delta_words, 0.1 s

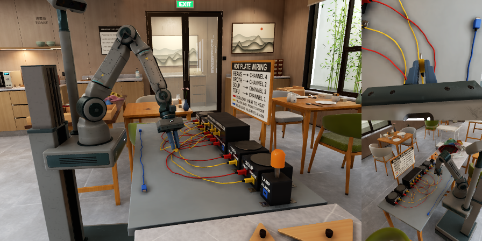R -33 349 941, 22 87 -44, -90 0 -44, 12. Base. Camera 441, -1 24 97, 100 3 0

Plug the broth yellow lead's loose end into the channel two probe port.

R right 19 up 22 away 34 ccw 10 close 12 B500500500
